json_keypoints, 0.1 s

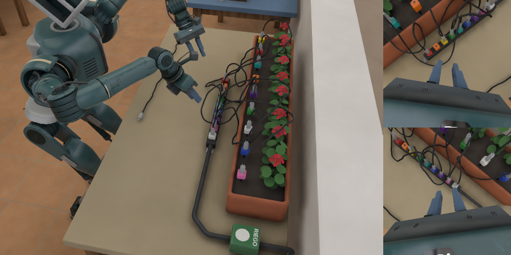R 544 -153 195, 45 26 -85, 74 -64 20, 25. L 502 140 165, 47 -27 -84, -73 -65 -21, 25. Base. Camera 735 -1097 1000, -15 70 -70, 98 21 0
{"right": {"points": [489.7, -183.7, 297.2, 527.5, -138.2, 190.4, 561.0, -167.0, 199.5]}, "left": {"points": [444.8, 172.3, 265.4, 485.2, 125.4, 160.1, 518.3, 154.9, 169.4]}, "base": [0.0, 0.0, 0.000]}

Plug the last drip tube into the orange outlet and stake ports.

{"right": {"points": [475.5, -167.1, 300.3, 505.2, -128.1, 188.5, 540.5, -154.5, 197.7]}, "left": {"points": [442.6, 220.5, 275.7, 472.7, 182.8, 163.5, 508.4, 208.8, 173.5]}, "base": [0.2, 0.0, 0.000]}
